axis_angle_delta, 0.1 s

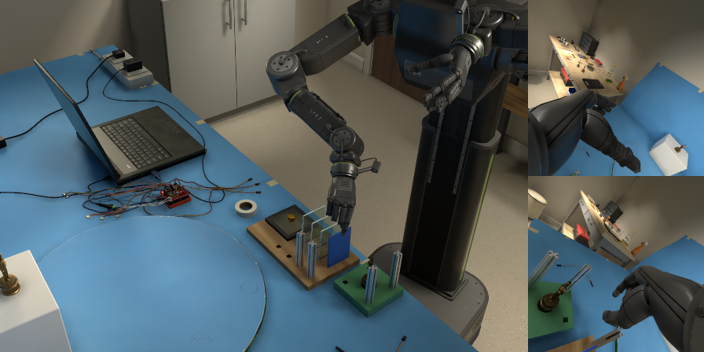R 545 20 175, 30 12 -95, 77 56 31, 15, tips 12 20 104, 12 59 106, 6 36 62, -8 34 55, -18 33 50. L 503 130 572, 71 -61 -36, -61 -78 12, 81, tips 13 10 103, 18 -89 104, 3 -89 105, -11 -90 102, -24 -88 86. Base. Camera 1505 604 1142, -61 -53 -59, -65 76 0

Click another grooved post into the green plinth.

right position: 0.9 -2.2 -0.2; rotation: -0.72 -0.36 0.60 11.7; thumb: 0.0 0.0 0.0; index: 0.0 0.0 0.0; middle: 0.0 0.0 0.0; ring: 0.0 0.0 0.0; little: 0.0 0.0 0.0
left position: 0.0 0.0 0.0; rotation: 0.46 0.88 0.07 0.1
base: 0.0 0.0 0.0
